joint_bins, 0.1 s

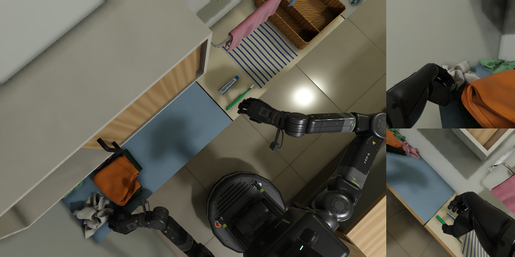R joints 87 77 -70 129 60 -56 42, 489 -256 145, 25 8 -97, 92 30 26, 43, tips 15 18 125, 21 75 126, 4 76 126, -13 77 122, -28 79 109. L joints 22 14 2 108 -44 -76 86, 550 448 26, 62 33 -71, -2 -90 -44, 22, tips 15 -28 124, 21 -65 125, 4 -65 125, -13 -65 122, -27 -67 109. Torso joints 186. Base. Camera 501 34 1179, 9 -8 -99, -67 -74 0

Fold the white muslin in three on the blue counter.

128 128 128 128 128 128 128 113 128 128 128 128 128 128 128 128 128 128 128 128 128 128 128 128 128 128 128 128 128 128 46 127 131 129 128 127 128 128 129 128 128 127 128 128 126 128 128 128 128 128
